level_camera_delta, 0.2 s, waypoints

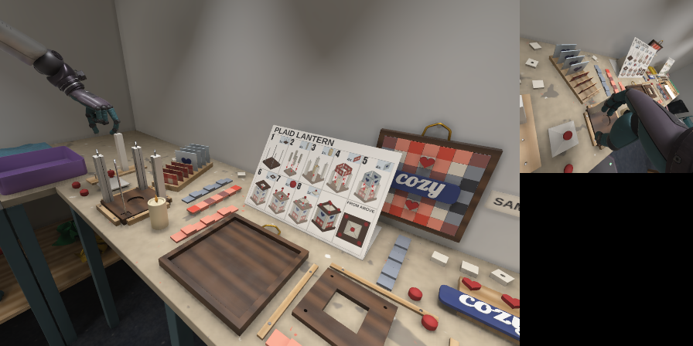R -526 234 829, 0 100 -2, 100 0 7, 40, tips 15 20 125, 24 74 125, 6 74 125, -10 40 66, -22 39 60. Base. Camera 466, 2 41 91, 100 -4 0

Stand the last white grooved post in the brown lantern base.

R479513573502453500499t500500500i500500500m500500500r500500500l500500500 B500500500
